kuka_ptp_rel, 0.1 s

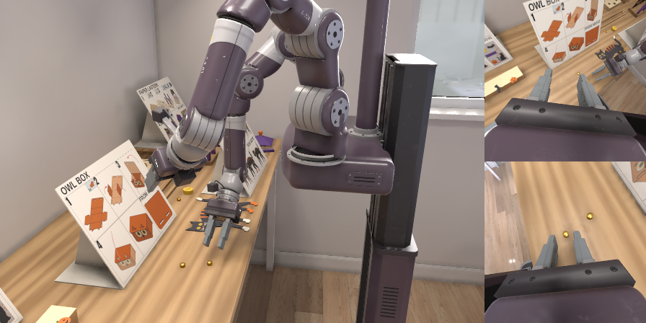R joints -25 44 75 62 126 47 -1, 329 82 851, 13 71 -69, 98 -18 0, 33. L joints 53 10 36 108 -117 -56 -148, 371 327 1133, 54 -51 -67, -69 -72 0, 50. Torso joints 848. Base. Camera 52 1136 1478, 17 -93 -33, -98 -18 0

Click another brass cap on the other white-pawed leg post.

R: PTP_REL {A1 -1.74, A2 1.78, A3 -0.89, A4 -1.67, A5 1.16, A6 -0.47, A7 0.84}
